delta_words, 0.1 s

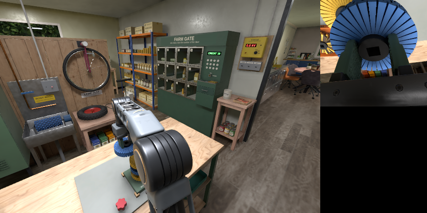R -158 406 502, 0 100 -1, -78 0 -63, 41. Base. Camera 691, 0 40 91, 100 0 0

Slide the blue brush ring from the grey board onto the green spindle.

R right 38 up 5 away 24 tipaway 0 close 11 B500500500
